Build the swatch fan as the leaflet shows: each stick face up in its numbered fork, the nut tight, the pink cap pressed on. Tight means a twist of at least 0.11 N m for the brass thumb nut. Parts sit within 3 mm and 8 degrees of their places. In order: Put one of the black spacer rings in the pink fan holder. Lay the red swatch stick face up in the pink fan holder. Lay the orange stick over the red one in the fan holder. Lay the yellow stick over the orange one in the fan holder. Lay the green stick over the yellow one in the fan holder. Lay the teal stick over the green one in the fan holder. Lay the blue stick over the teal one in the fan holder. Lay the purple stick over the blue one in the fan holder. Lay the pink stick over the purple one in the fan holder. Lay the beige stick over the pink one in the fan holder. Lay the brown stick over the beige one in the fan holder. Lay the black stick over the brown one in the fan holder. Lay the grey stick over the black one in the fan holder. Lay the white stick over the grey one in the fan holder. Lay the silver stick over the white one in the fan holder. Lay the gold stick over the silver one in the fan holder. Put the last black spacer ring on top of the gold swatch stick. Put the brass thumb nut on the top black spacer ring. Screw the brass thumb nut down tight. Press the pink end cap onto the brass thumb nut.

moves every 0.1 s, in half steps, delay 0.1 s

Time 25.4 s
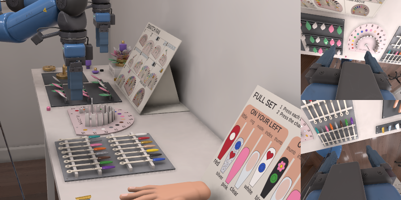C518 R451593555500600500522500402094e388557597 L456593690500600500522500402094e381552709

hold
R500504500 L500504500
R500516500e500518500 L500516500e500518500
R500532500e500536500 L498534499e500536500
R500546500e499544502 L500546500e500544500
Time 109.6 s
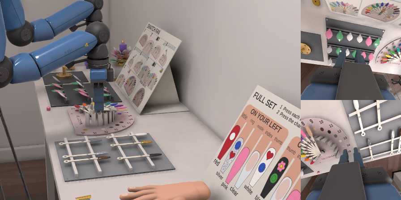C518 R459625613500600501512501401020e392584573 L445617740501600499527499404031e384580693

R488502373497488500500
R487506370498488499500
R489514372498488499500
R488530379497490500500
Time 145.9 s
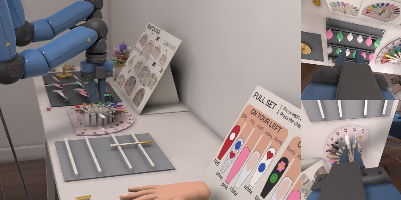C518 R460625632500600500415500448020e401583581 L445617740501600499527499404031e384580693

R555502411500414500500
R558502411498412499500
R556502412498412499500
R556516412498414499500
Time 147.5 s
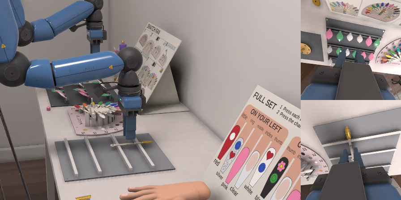C518 R484641594500600500527500404020e407582576 L445617740501600500527499404031e384580693

R500526500500500500480
R500516500
R500506500
hold
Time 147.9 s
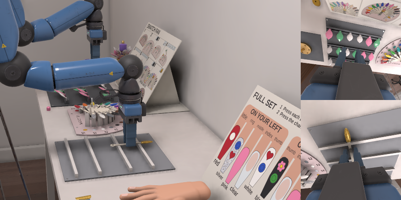C518 R485644594500600500527500404008e407582576 L445617740501600500527499404031e384580693

hold
hold
hold
R500486500
R500468500
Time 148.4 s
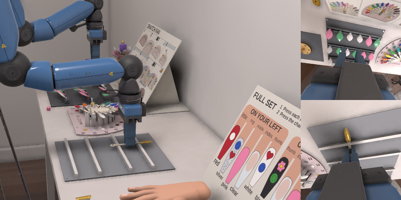C518 R485643594500600500527500404007e407582576 L445617740501600500527499404031e384580693

R499442502500502500500
R495424506500508500500
R484426520500524500500
R470442538500544500500
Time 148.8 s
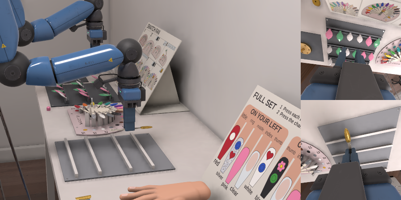C518 R483629596501600500519500402007e407583576 L445617740501600500527499404031e384580693

R457466558500566500500
R447486573500584500500
R443496579502590501500
R441500581502592501500
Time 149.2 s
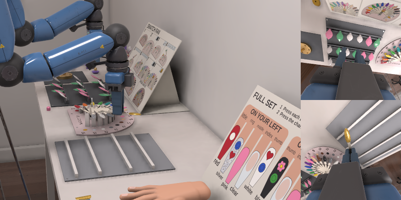C518 R472624611501600499462500408007e402583577 L445617740501600500527499404031e384580693

R443500579502592501500
R443500579502592501500
R443502579502592501500
R444502578502590501500
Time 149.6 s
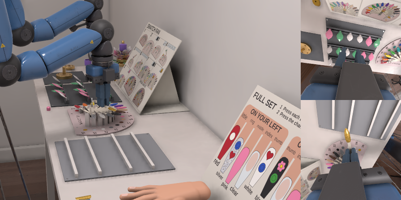C518 R460624628500600499411500454007e399583579 L445617740501600500527499404031e384580693

R449506572502582501500
R455510561500570500500
R468510544500550500500
R481508528502532501500
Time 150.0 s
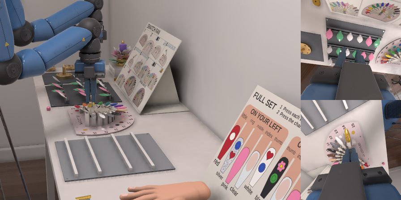C518 R450626641500600499400500504007e399583582 L445617740501600500527499404031e384580693

R492504514503516500500
hold
R498500499500500500500
hold
hold
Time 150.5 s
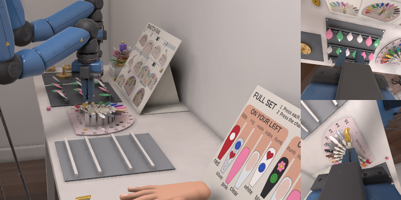C518 R449627643500600500401500511007e399583582 L445617740501600500527499404031e384580693

hold
R500502500
R500508500
R500518500
R500528500
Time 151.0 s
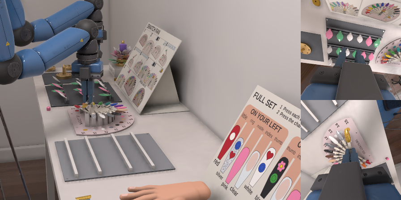C518 R449628643500600500401500511007e399583582 L445617740501600500527499404031e384580693

R500530500
R500528500
R500520500
R500512500500500500513
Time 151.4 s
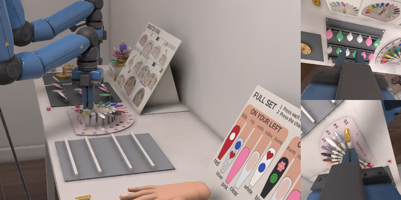C518 R449634643500600499401500511007e399583582 L445617740501600500527499404031e384580693

hold
R500500500
hold
hold
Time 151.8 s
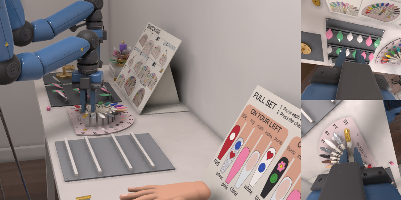C518 R449635643500600499401500511020e399583582 L445617740501600500527499404031e384580693

hold
R498488499
R498474499
R501458498
R507450495500498500500
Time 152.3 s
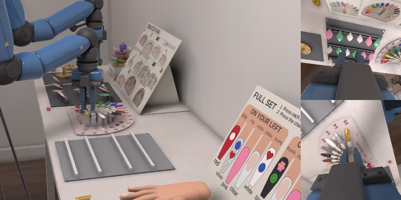C518 R449632643500600500401500511020e399583582 L445617740501600500527499404031e384580693

R522462482497488500500
R544482463494478501511
R570494443492468501500
R588498427488458499500
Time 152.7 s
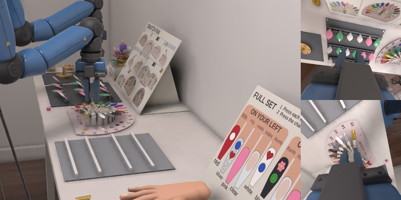C518 R456625637500600497400500499020e402583583 L445617740501600500527499404031e384580693

R599496420488452499500
R601494417488452496500
R601488417488452496500
R601484417488452493500
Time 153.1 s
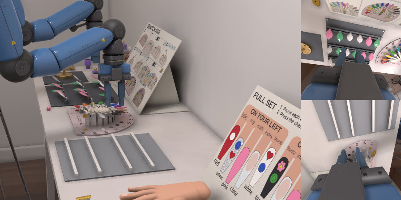C518 R477624620504599490406500465031e411581584 L445617740501600500527499404031e384580693

R603480418489452491500 L501498506500502500500
R603478418489450491500 L506498515500506500507
R604476419489450491500 L516496535500514500500
R604476419490452490500 L524494554500522500500
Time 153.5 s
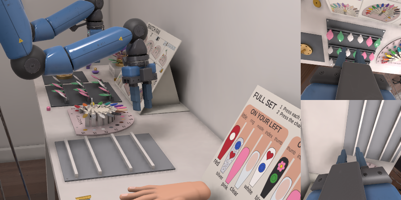C518 R500620602513598485426500433031e420578582 L446617742501600499523499403031e386578696

R606476420490452490500 L528490571500528500500
R605476422493452489500 L531488578500530500500
R605474422494452488500 L534486580502530501500
R603474424494452488500 L532484579503532500500
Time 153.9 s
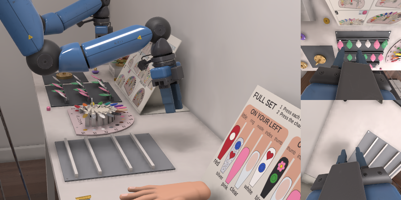C518 R523615585525596487454500411031e432573578 L452615758500600499502499400038e396571707

R603474424496450486500 L532484579501532498500
R603476424498452486500 L532486576501532498500
R596478430498456486500 L530486572501530498500
R585478437499460489500 L526486567500526500500
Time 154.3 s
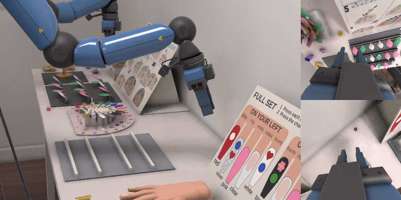C518 R545609568537593496489500401031e446565570 L459612775500600499478499402038e405559720

R563484455499470492500 L520490549500518500500
R541488471501480493500 L514494531501512498500
R520494488501490496500 L506496515
R507496495 L501496506
